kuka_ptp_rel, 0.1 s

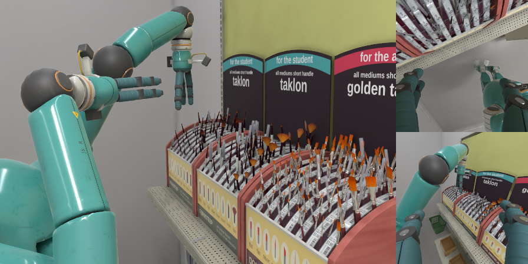R joints 92 43 4 129 94 -72 111, 296 -4 469, 16 98 -7, 98 -15 16, 126, tips 0 -75 146, 12 74 147, -12 74 147. L joints 165 17 102 77 -143 -110 23, 344 410 416, 0 0 -100, 0 -100 0, 126, tips 0 75 145, 12 -74 147, -12 -74 147. Torso joints 448. Camera 564 -833 520, -14 98 -15, 99 14 -2

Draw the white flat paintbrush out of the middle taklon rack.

R: SET_thumb({thumb_x 0.0, thumb_y 1.0, thumb_z 0.0})
R: SET_index({index_x 0.0, index_y -1.0, index_z 0.0})
R: SET_middle({middle_x 0.0, middle_y -1.0, middle_z 0.0})
L: SET_thumb({thumb_x 0.0, thumb_y -1.0, thumb_z 0.0})
L: SET_index({index_x 0.0, index_y 1.0, index_z 0.0})
L: SET_middle({middle_x 0.0, middle_y 1.0, middle_z 0.0})
